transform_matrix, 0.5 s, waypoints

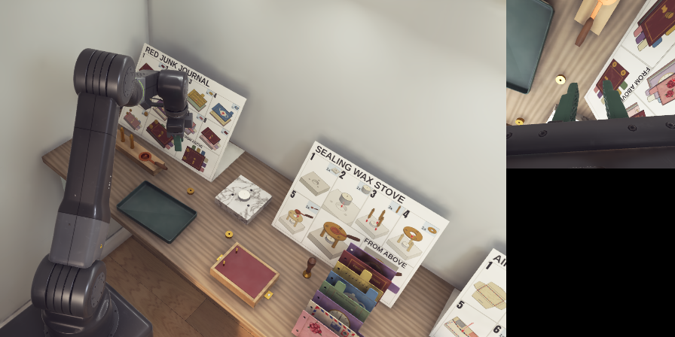R 608 224 145, 4 -6 -100, 79 61 0, 32. Base. Camera -161 -518 1218, 58 35 -73, 62 -77 12
matrix: -0.608 0.793 0.039 0.608 0.791 0.609 -0.058 0.224 -0.070 -0.004 -0.998 0.145; gripper: 0.032
base: 0.000 0.000 0.000

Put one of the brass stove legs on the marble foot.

matrix: -0.666 0.746 0.000 0.567 0.746 0.666 -0.006 0.385 -0.004 -0.004 -1.000 0.128
